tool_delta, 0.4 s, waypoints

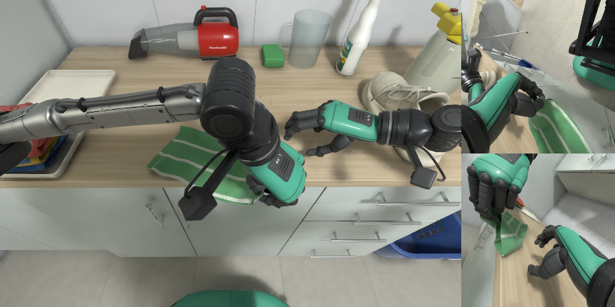R 149 357 299, -49 84 22, -77 -54 33, 49, tips 15 15 124, 23 79 125, 6 79 125, -10 40 66, -21 39 59. L 55 354 182, -16 94 31, -89 -27 37, 0, tips 15 -40 123, 23 -54 125, 5 -52 124, -10 -43 56, -22 -41 51. Base. Head 0 46. Camera 1292, 0 80 60, 100 0 0

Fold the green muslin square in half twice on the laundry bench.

R500500500500500500499t500500500i500499500m500501500r500500500l500500500 L516499502502500503500t503478490i498512495m500509495r500500500l500500500 B500500500
